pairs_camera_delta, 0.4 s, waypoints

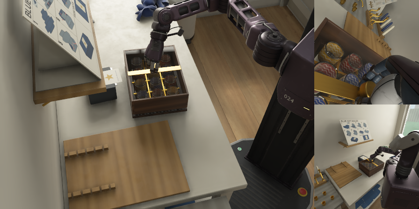R -7 -141 1350, -11 63 77, -23 73 -64, 14, tips 12 25 104, 19 51 104, 5 52 105, -9 36 47, -18 35 43. Base. Camera 1102, 0 -61 -79

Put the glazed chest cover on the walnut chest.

position x=-1 y=+8 z=+9 rotation rx=+1.1 ry=+0.7 rz=-0.5 grip=-14 thumb thumb_x=+1 thumb_y=+12 thumb_z=-3 index index_x=-1 index_y=-7 index_z=-2 middle middle_x=-1 middle_y=-3 middle_z=-2 ring ring_x=+0 ring_y=+0 ring_z=+0 little little_x=+1 little_y=-1 little_z=+1
